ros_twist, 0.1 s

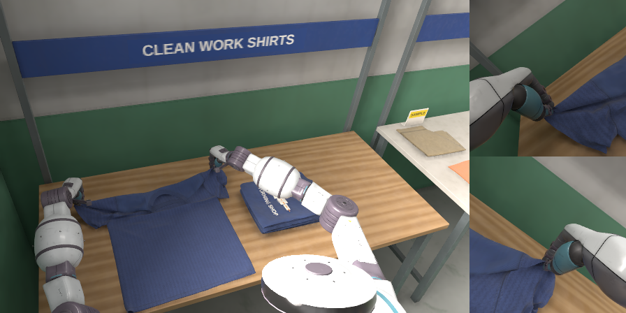R 1081 -75 86, 31 4 -95, 94 15 31, 0, tips 20 52 154, 29 68 156, 6 63 154. L 1027 521 84, 29 -5 -96, -94 17 -29, 0, tips 21 -49 154, 30 -63 155, 6 -63 155. Base. Camera -228 403 1262, 72 -32 -62, -34 -94 8

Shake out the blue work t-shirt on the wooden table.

right_twist: {linear: {x: 0.032, y: 0.000, z: -0.080}, angular: {x: -0.01, y: 0.06, z: -0.10}}
right_gripper: {position: 0.000}
right_thumb: {thumb_x: 0.000, thumb_y: 0.000, thumb_z: 0.000}
right_index: {index_x: 0.000, index_y: 0.000, index_z: 0.000}
right_middle: {middle_x: 0.000, middle_y: 0.000, middle_z: 0.000}
left_twist: {linear: {x: 0.025, y: -0.003, z: -0.062}, angular: {x: -0.04, y: 0.10, z: 0.00}}
left_gripper: {position: 0.000}
left_thumb: {thumb_x: 0.000, thumb_y: 0.000, thumb_z: 0.000}
left_index: {index_x: 0.000, index_y: 0.000, index_z: 0.000}
left_middle: {middle_x: 0.000, middle_y: 0.000, middle_z: 0.000}
cmd_vel: {linear: {x: 0.000, y: 0.000}, angular: {z: 0.00}}
